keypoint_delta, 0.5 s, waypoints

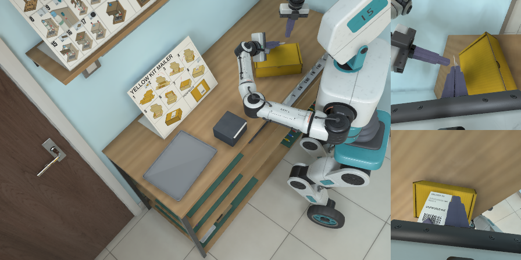R 273 1251 1347, -14 99 0, 99 14 -2, 0. L 208 1236 1272, 65 49 58, -1 76 -65, 0. Base. Camera 1400, -13 83 54, 99 15 0

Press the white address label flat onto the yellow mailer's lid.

R493507496 L499537479499501501500494506 B500500500
